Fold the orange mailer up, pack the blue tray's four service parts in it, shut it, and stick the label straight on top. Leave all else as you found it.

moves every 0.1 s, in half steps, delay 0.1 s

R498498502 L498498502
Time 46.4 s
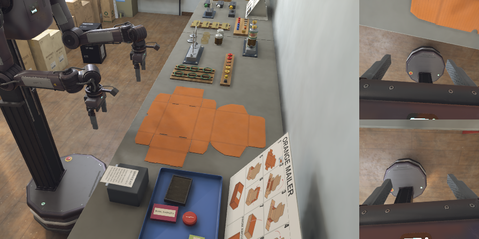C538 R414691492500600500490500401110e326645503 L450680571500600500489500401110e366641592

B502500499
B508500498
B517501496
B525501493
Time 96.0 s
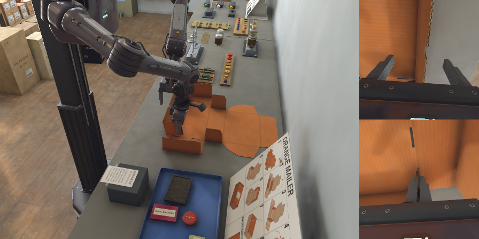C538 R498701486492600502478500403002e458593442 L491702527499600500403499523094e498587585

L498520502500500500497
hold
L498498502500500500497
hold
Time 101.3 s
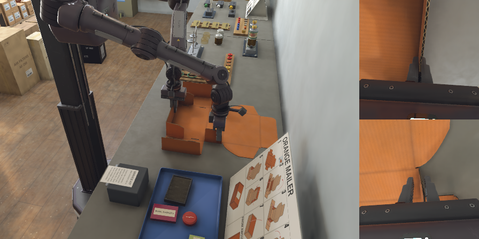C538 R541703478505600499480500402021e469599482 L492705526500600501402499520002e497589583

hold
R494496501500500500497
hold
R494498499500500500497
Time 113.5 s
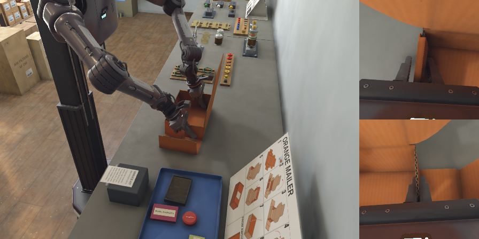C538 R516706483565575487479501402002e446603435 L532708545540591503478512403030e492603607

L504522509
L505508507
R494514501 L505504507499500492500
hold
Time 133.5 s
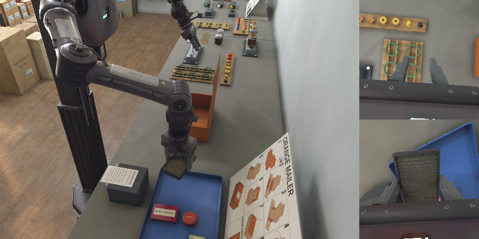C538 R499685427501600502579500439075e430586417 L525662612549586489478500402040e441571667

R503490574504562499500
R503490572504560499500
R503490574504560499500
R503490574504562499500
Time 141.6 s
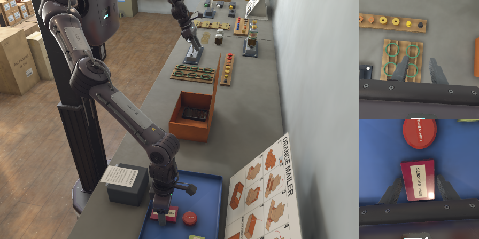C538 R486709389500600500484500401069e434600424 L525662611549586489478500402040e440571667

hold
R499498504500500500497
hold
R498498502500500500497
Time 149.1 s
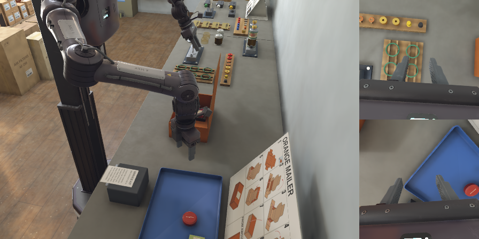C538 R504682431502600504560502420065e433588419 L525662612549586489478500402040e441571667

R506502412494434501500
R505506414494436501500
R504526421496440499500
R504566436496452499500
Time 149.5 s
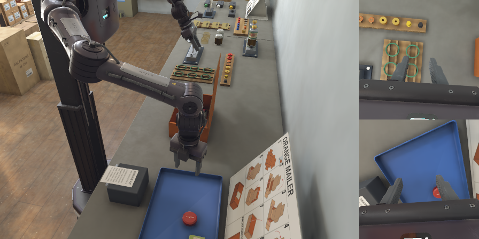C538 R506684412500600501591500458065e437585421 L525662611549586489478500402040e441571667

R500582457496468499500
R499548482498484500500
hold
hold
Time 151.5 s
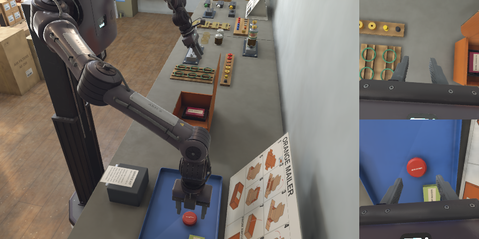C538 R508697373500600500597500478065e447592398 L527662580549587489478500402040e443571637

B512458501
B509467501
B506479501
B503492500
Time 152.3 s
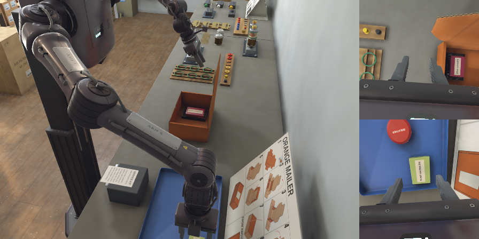C538 R510696359500600500598500478065e448591381 L528662567549587489479500402040e442571621

hold
hold
hold
hold
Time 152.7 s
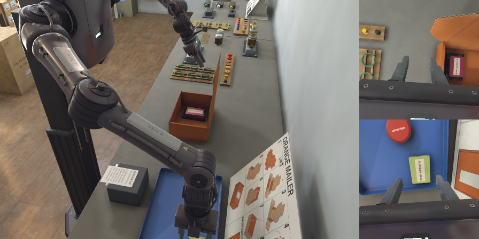C538 R510697358500600500598500478065e448592382 L528662565549587489479500402040e443571621

hold
R501528506
R504560509500500500497
R503562507
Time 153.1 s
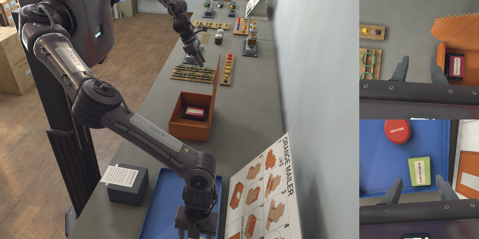C538 R510703359500600500598500478065e452596387 L528662566549586489479500402040e443571621

R500542502
R498520502
Re506504511
R493494503500500500497
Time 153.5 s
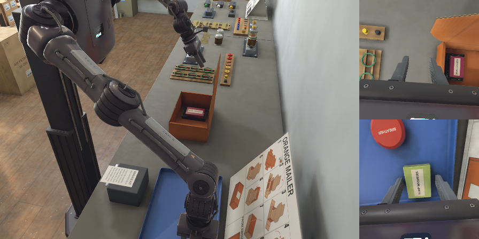C538 R512710360500600500598500478062e457602396 L528662566549587489479500402040e443571621

hold
R493498503500500500497
hold
R495498503500500500497
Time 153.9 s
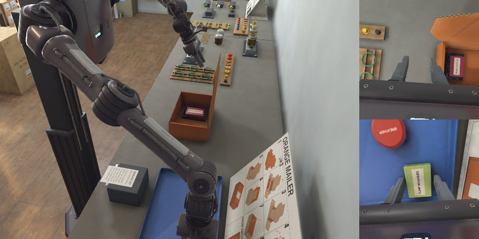C538 R511709359500600500598500478056e457601395 L528662566549586489479500402040e443571621

hold
R494496501500500498497
R492496501
R494496501500500500497
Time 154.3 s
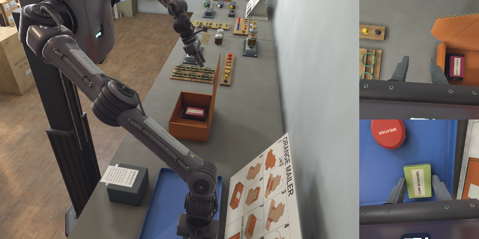C538 R511709360500600500598500478050e456601394 L528662566549586489479500402040e443571621

hold
R495498503500500500497
hold
hold
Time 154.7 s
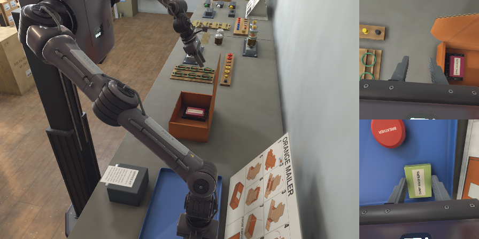C538 R511709359500600500598500478047e457601396 L528662566549587489479500402040e443571621

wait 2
R491466503
R493430505
R496412501
R491418527502512500500
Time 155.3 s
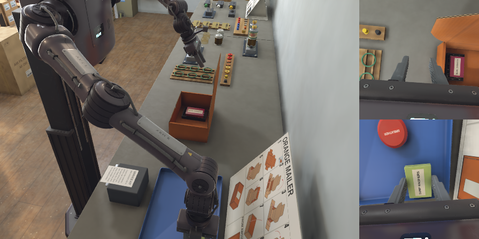C538 R511702360500600500598500478046e451596386 L528662566549587489479500402040e443571621

R490418565502528500500
R490436600502540498500
R488466624504550499500e479494484
R488488634504556499500
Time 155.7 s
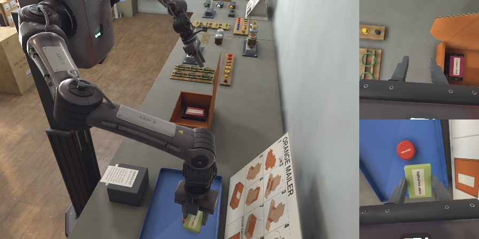C538 R509685376501600501590499456046e440588375 L528662566549586489479500402040e443571621

R488494636504556499500
R486494634506556501500
R486492634506558499500
R486490634506558499500
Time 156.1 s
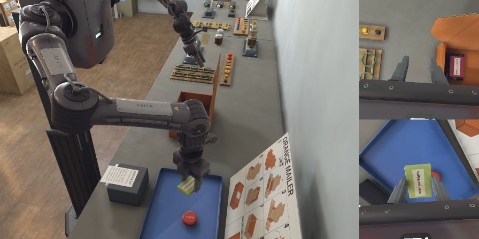C538 R507684402502600503567501426046e440591376 L528662566549587489479500402040e443571621

R486492632504558499500e539510531
R486492632504556499500e554494538
R488490632506556499500e557498547
R486492632506558499500e559502555
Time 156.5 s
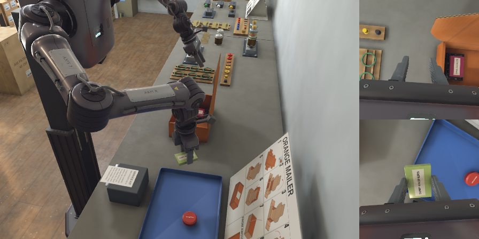C538 R505682435506600505525503403046e451594385 L528662566549587489479500402040e443571621

R487492630504556499500e559510568
R493492629504548499500e556520581
R503494631504538499500e554522593
R515498629503524496500e552518605
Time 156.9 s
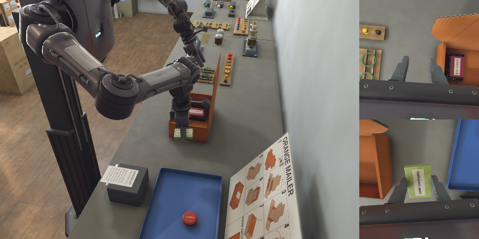C538 R503680461508600505490506401046e460596396 L528662566549586489479500402040e443570621

R528500627501512494500e548510614
R530518615498504498500
R529546601498500502500
R518576570497498508500
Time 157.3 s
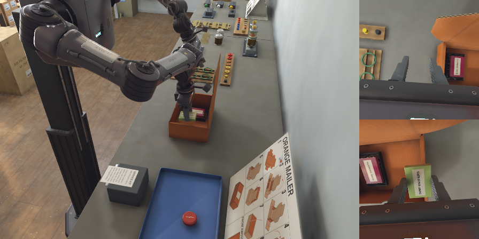C538 R509682489511599504478506403046e471599421 L528662566549587489479500402040e443571621

R505600529496498513500
R499602504496500513500
R497584493499500508500
R497554493500500502512
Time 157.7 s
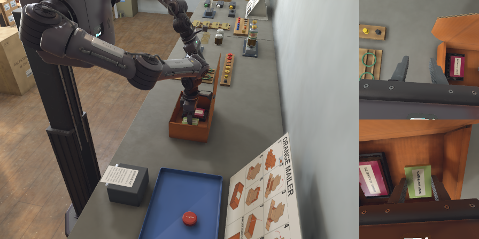C538 R512704499501600500478500402046e468607446 L528662566549586489479500402040e443571621

R497522495500500500500
hold
hold
hold
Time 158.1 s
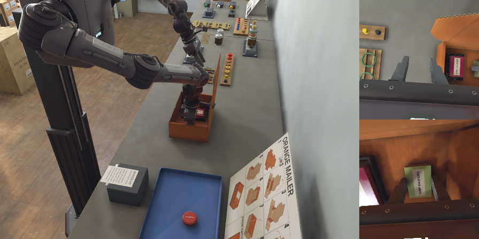C538 R512710499500600500478500402057e467608448 L528662566549586489479500402040e443571621

R498498498
hold
hold
hold
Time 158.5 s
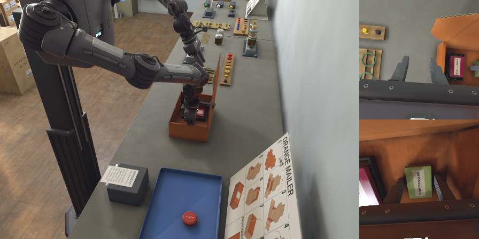C538 R512710499500600500478500402058e467608448 L528662566549587489479500402040e443571621

hold
hold
R497496495
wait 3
R496456499501500494500e502500464
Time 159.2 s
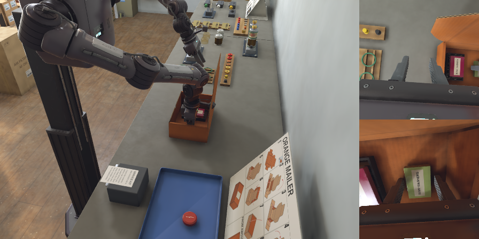C538 R512709498500600500478500402058e468608448 L528662566549587489479500402040e443571621

R496412499504500487500e505504430
R498392489505500483506e504498423
R492388478505500485500e507484428
R482408452504500489500e504478421
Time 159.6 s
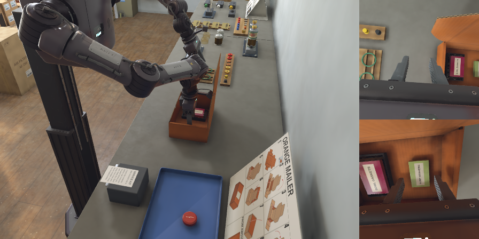C538 R512691497510599503479505402058e468607430 L528662566549587489479500402040e443571621

R473452414503500496500e497464402
R464486386501500504500e487458390
R461498377501500508500e478456394
R468500376501498508500e469464403
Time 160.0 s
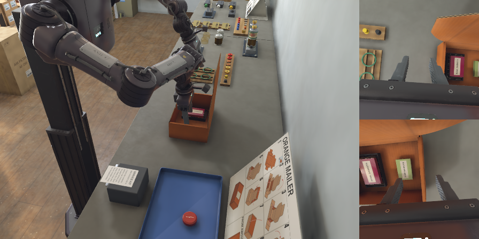C538 R507681481513599504479507403064e467601412 L528662566549586489479500402040e443571621

R480498374499494508500e459472411
R492500375499492506500e453478422
R500500376497490504500e453476433
R504500375497488504500
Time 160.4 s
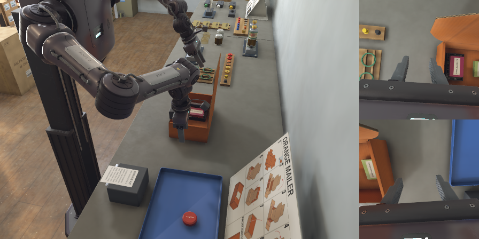C538 R503682450507600504483506402064e455593388 L528662566549586489479500402040e443571621

R506500375497488504500
R506500375497490504500
R506500375497490504500
R506500375497488504500
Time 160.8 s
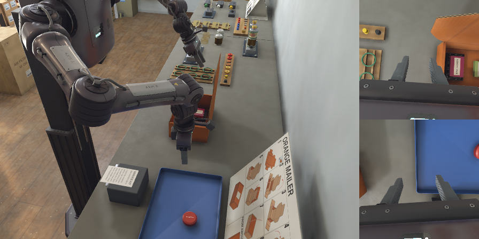C538 R504682426504600503491504401064e447589380 L528662566549587489479500402040e443571621

R505500373495488503500e479478480
R504506375495488503500
R506518379497490504500
R505548405498492502500
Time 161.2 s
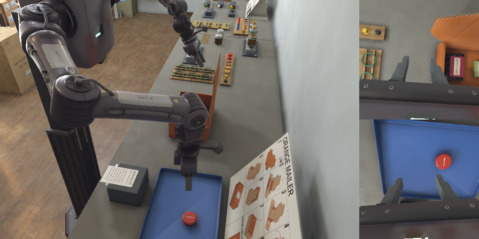C538 R506682398501600501500501400064e441585375 L528662566549586489479500402040e443571621

R502586442498494500500
R499582473498496500500
R497540491
R498508502
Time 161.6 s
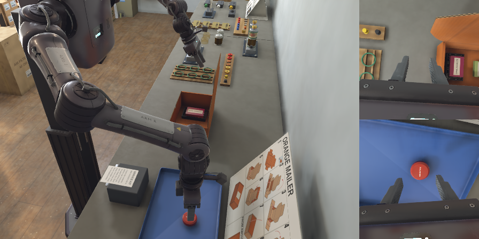C538 R507698383500600500504500400064e443591378 L528662566549587489479500402040e443571621

hold
L496498499
hold
hold
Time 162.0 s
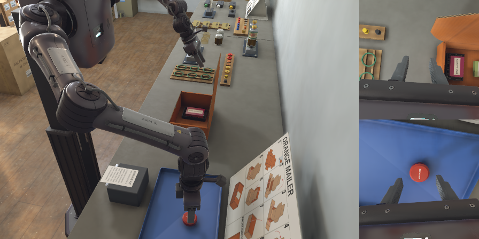C538 R507698383500600500504500400064e443591378 L528662566549586489479500402040e443571621

R500500502
hold
hold
R498498502
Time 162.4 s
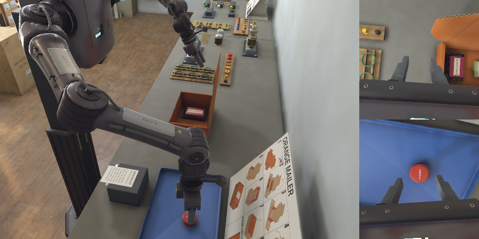C538 R507699384500600500504500400064e443592378 L528662566549587489479500402040e443571621

hold
R498504500
R498526500
R498546500500500500497
R498548500
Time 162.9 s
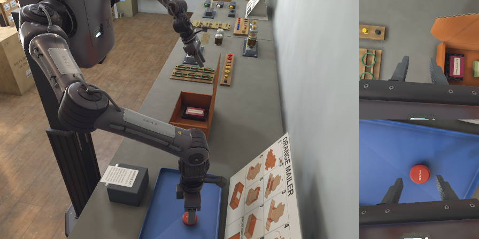C538 R507703384500600500505500400064e445594380 L528662566549586489479500402040e443571621

R498536500
R498518498
R496504499500500500497
hold
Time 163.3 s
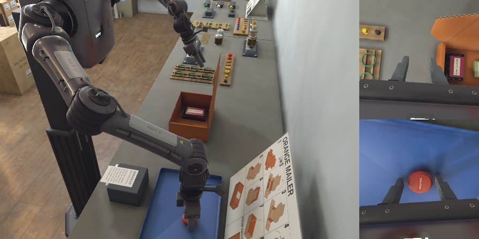C538 R508709384500600500504500400058e446597382 L528662566549587489479500402040e443571621

R498498500500500500497
hold
R498498500500500500497
hold
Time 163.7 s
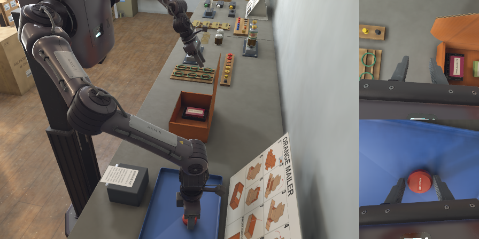C538 R507709384500600500504500400052e446597383 L528662566549586489479500402040e443571621

R498498500500500500497
hold
R496498499500500498497
hold
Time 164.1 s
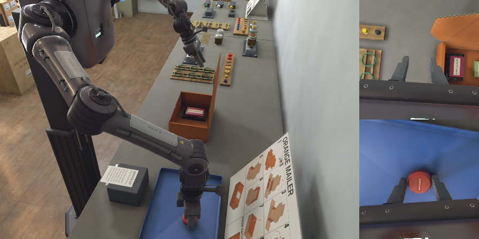C538 R508709384500600500505500400047e446597382 L528662566549587489479500402040e443571621

R498500500500500500497
hold
hold
hold
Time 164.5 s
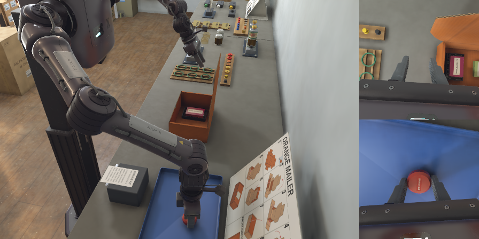C538 R507709384500600500505500400046e446597383 L528662566549586489479500402040e443571621

R498442502
R496386509500502500500
R494382542500506498500
R489412581502508498500e491468484
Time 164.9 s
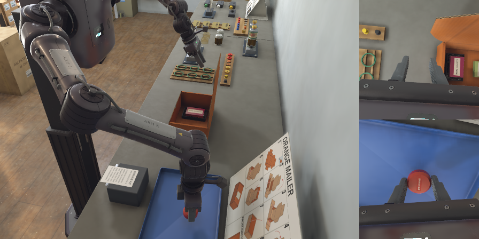C538 R508697384500600500504500400046e443592378 L528662566549587489479500402040e443571621

R490446612502510498500e508486501
R491474628503510496500e523508516
R490488636505512497500e530514524
R490490634505512497500
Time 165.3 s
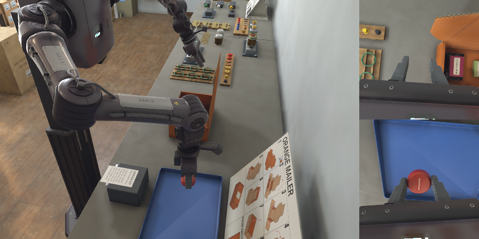C538 R506684407502600501497501400046e442588376 L528662566549586489479500402040e443571621

R488490634503512496500
R486490634503512496500
R488488634505512497500
R490488634505512497500
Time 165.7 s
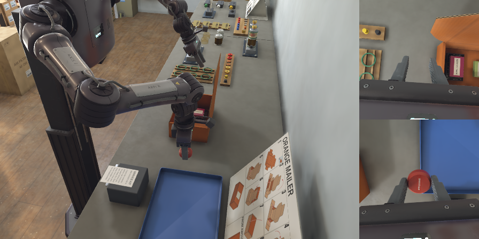C538 R504682437505600503488504401046e451593384 L528662566549587489479500402040e443571621

R496490633503512496500e557516577
R505492631503510494500e559510590
R517496629501506494500
R526502627501502496500
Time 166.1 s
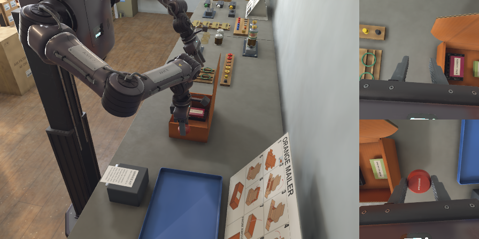C538 R505680471509599505479506403046e466598407 L528662566549587489479500402040e443571621

R531516623498500498500
R529536609498500500500
R518574568496500509500
R505604527495498517500e495520607
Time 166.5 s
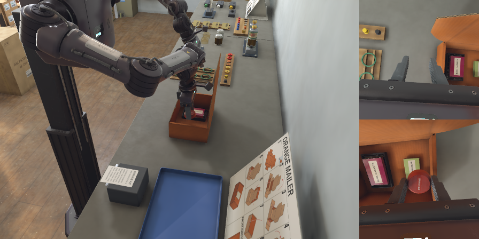C538 R511685494510599503478505403046e471600428 L528662566549587489479500402040e443571621

R500598502496498513500e489518585
R499570496499500506510e485518558
R497538495
hold
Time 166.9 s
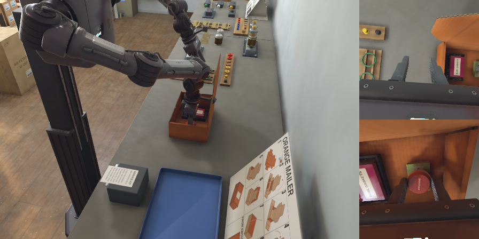C538 R512706498499600500478500402046e469605447 L528662566549586489479500402040e443571621

hold
hold
hold
hold
